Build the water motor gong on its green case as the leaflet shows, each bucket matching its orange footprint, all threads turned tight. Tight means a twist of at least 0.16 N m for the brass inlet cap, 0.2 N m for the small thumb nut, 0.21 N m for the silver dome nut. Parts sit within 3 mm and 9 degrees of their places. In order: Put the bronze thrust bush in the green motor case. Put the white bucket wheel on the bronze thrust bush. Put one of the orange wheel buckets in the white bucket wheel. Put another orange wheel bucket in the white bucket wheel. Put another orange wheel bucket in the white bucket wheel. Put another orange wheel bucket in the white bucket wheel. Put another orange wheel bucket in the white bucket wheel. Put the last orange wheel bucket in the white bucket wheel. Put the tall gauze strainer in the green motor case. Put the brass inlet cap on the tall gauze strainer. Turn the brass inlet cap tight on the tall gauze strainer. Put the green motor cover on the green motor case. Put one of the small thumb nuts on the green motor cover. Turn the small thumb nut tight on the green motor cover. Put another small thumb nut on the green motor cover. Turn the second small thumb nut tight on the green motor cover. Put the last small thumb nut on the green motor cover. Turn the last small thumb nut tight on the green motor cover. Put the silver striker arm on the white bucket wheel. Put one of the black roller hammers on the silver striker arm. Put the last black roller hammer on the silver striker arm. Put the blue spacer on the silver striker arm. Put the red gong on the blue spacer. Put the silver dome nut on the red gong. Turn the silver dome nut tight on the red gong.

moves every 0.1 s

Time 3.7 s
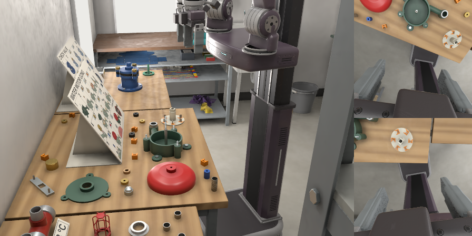C526 R511592617500600501468499595094e539486658 L517579551500600499468501595094e568484578

R501499501 L501499501
R501502501 L500502501
R501510501e499509499 L500509501e499509500
R500518501e500518500 L501517501e500518500
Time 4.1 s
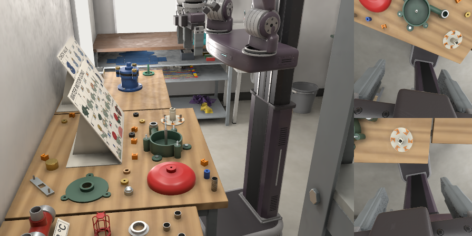C526 R511595617500600501468499595094e539487657 L517582551500600499467501595094e567485578

R500522501e500522500 L501522501e500522500
R500523500e499522499 L500524501e499522499
R501520500e500521500 L500521501e500521500
R501514501e503518503 L501513500e503519501
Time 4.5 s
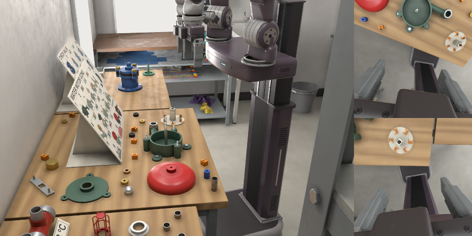C526 R511604617500600501468499595094e539497657 L517592551500600499468501595094e567494577

hold
R501500501 L501500501
hold
hold
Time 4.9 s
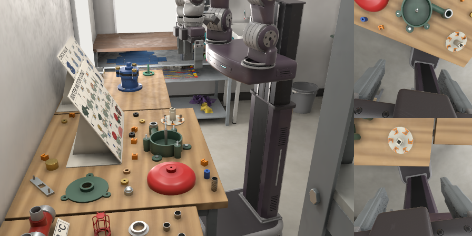C526 R511605617500600501468499595094e539499658 L517593551500600499467501595094e568497578

hold
B500501499
B500509496
B500521490
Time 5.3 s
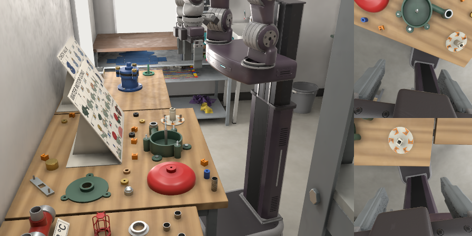C526 R511605617501600501469500595094e540499657 L517592551500600499468501595094e568497577

B500533484
B500544479
B499553475
B500560472
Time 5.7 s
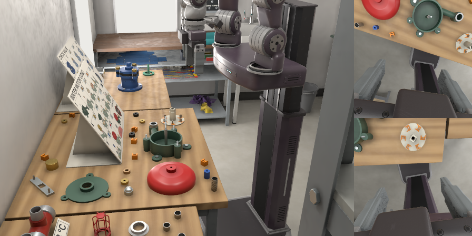C526 R517605601501600501475499597094e547499642 L518593535500600499475501597094e570497561

B500563470
B500562471
B500559472
B501554474
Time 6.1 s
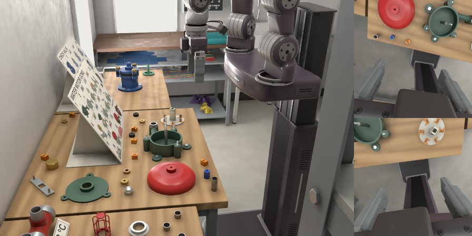C526 R523605581501600501483499599094e556499620 L518593515500600499483501599094e572497536

B500547478
B500536483
B500524488
B500511494
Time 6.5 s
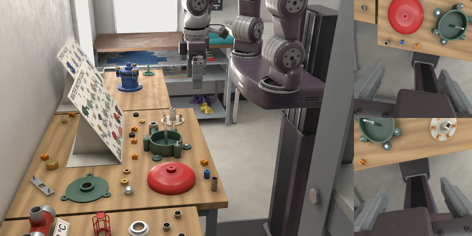C526 R524605570501600501488499599094e560499606 L516593505500600500488500599094e572497522

hold
hold
hold
hold
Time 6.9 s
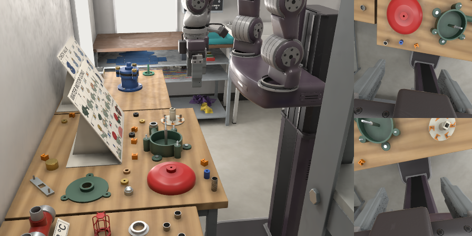C526 R524605572501600501488499599094e560499605 L516592506500600499488501599094e572497521

hold
hold
hold
hold
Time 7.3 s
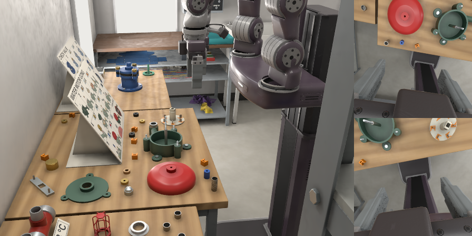C526 R524605571501600501488499599094e560499605 L516593505500600499488501599094e572497521

hold
R497496511500501500500 L492507500500498500460
R492492523500503500500 L483516499500495499460
R488492537500510500500 L475526498501487497461
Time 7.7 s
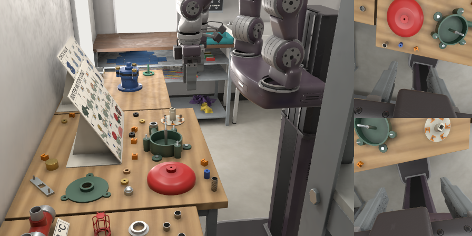C526 R522603578501600501492500600094e561498608 L512597505501600500482501598041e566498520

R487494549500517500500 L471533498501477496500
R489495556501525501500 L471536499502468494500
R493496557501531501500 L473536500504462493500
R498497557501534500500 L474534500505459494500
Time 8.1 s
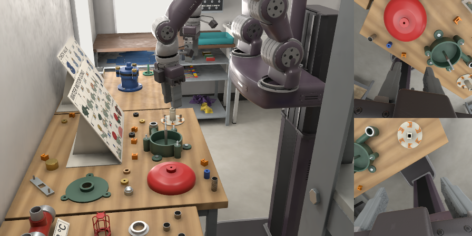C526 R518601600501600499530501595094e566497615 L499613505510599507438501578041e545508514

R501497556501535500500 L475533500505458495500
R505497556502535500500 L475533500506458496500
R508498556502536500500 L474533500507458497500
R512499556502536500500 L473533500508458498500
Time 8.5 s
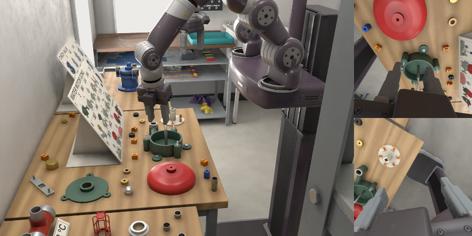C526 R519600624501600499574500567094e570497619 L487627504507597522404501528041e531521508

R515499555502535500500 L472533500509457500500
R519498554502534500500 L471532499508457502500
R522499553502532500500 L470532498508458502500
R524499549502524500500 L470533498508459503500
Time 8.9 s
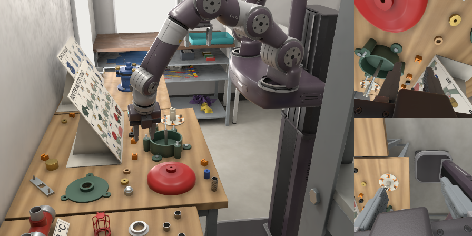C526 R527600646500600499597501526094e572497620 L475642504489594534406501467041e523533501

R523499542502515499500 L469535497506461505500
R520500532502509499500 L470535496504468505500
R517500523 L472533496503477504500
R510499513 L478526496502487503500
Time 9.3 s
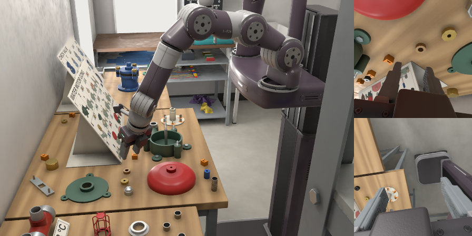C526 R534600658500600499599500515094e571497622 L462656503471591531427500432041e517547499

L485518497501494502500
L492509499
L498502500
hold
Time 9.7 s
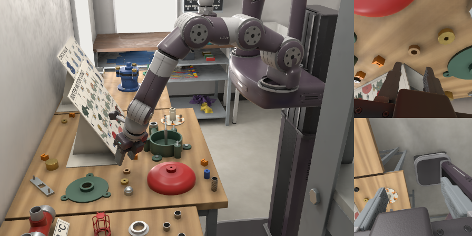C526 R534600658500600500599499515094e571497622 L459660502469590531429499430041e515552499

hold
hold
R501500500
R502499500 L501498500
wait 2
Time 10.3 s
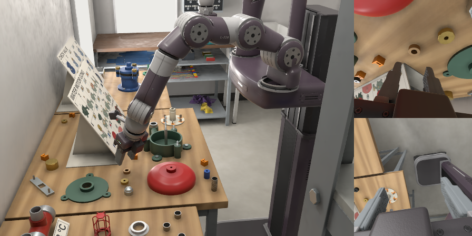C526 R534600658501600500599499515094e572497621 L459660502469590531429499430041e515552499

hold
hold
L502506500
L502513501
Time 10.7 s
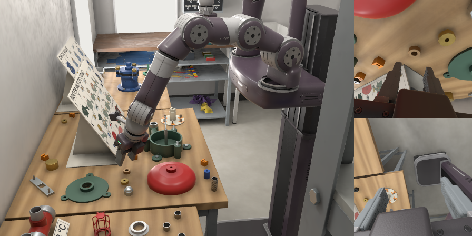C526 R535600658501600500599499515094e572497621 L459662502469590531429499430041e515553498

L502518501
L501519501
L501516500
L501511500
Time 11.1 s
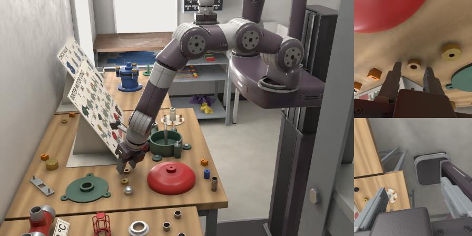C526 R534600658501600500599499515094e572497621 L459669503469590531429500430041e514560498

L501506500
hold
hold
hold
L501499500500500500460
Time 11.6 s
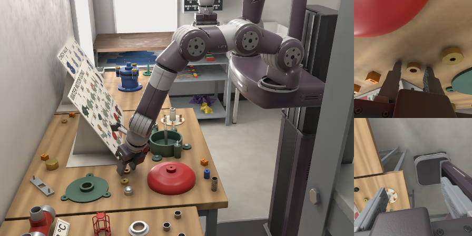C526 R535600658501600500599499515094e572497621 L459670503469590531429499430041e513561498

hold
hold
hold
L502493501
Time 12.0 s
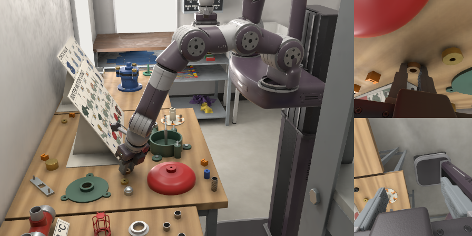C526 R535600658501600500599499515094e572497621 L459670503469590531429499430022e513561498

L503481503500501500500
L507468508500503500500
L514457517500506500500
L521453525500509500500
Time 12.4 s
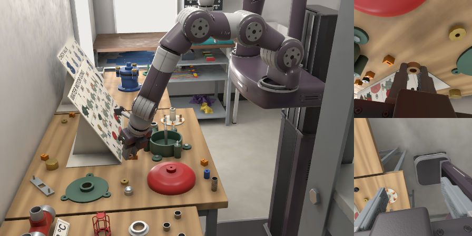C526 R534600658501600500599499515094e572497621 L463656508470590532425498434022e516549501

L526454531500511499500
L530457536501513499500
L533460539501514499500
L535465541501513499500
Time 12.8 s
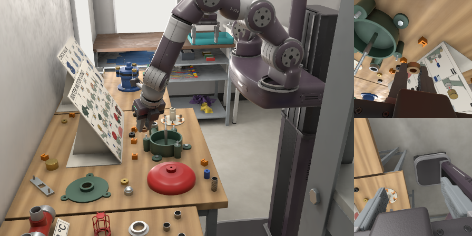C526 R535600658501600500599499515094e572497622 L476638523477590536414498449022e524530509

L536470543500513499500
L535477541500511499500
L532487537501508499500
L524498528501505499500
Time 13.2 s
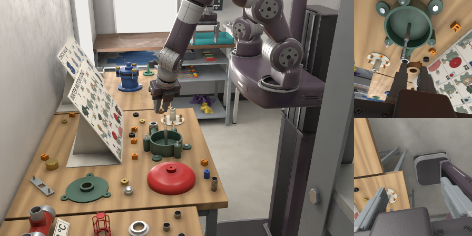C526 R535600658501600500599499515094e571497622 L489631540482590539408499461022e533519519

L515509517
L508511508501501500500
hold
hold
